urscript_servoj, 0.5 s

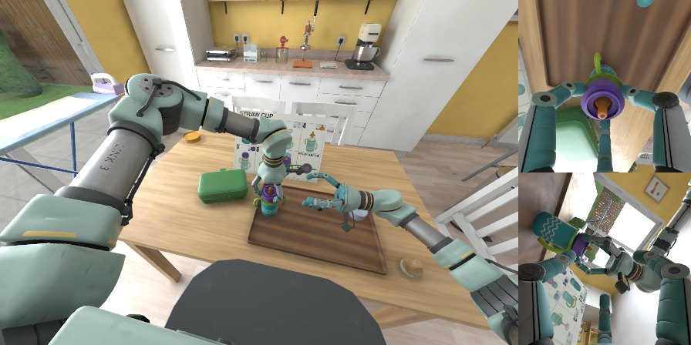R joints 46 42 -58 86 -47 67 68, 494 -68 173, -3 100 0, 0 0 100, 93, tips 0 -55 146, 47 27 147, -47 27 147. L joints 105 15 -120 91 -96 76 -93, 513 59 121, 0 0 -100, -78 -63 0, 55, tips 0 33 145, 33 -18 146, -31 -17 145. Torso joints 320. Base. Camera 106 16 610, 71 15 -69, 21 -98 0
servoj([0.8003, 0.7342, -1.0103, 1.4965, -0.8255, 1.1615, 1.1847]) # right
rq_move(88) # right
set_thumb([0.000, -0.055, 0.146]) # right
set_index([0.047, 0.027, 0.147]) # right
set_middle([-0.047, 0.027, 0.147]) # right
servoj([1.8293, 0.2639, -2.0938, 1.5953, -1.6807, 1.3285, -1.6297]) # left
rq_move(156) # left
set_thumb([0.000, 0.033, 0.145]) # left
set_index([0.033, -0.018, 0.146]) # left
set_middle([-0.031, -0.017, 0.145]) # left
set_torso([0.320])
set_base([0.000, 0.000, 0.0000])

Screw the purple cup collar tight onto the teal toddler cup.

servoj([0.8008, 0.7338, -1.0105, 1.4954, -0.8256, 1.1622, 1.1847]) # right
set_thumb([0.000, -0.054, 0.146]) # right
set_index([0.048, 0.027, 0.147]) # right
servoj([1.8395, 0.2550, -2.1258, 1.5979, -1.6591, 1.2917, -2.8120]) # left
rq_move(183) # left
set_thumb([0.000, 0.009, 0.135]) # left
set_index([0.002, 0.000, 0.131]) # left
set_middle([0.002, -0.001, 0.130]) # left
set_base([0.000, 0.000, -0.0003])
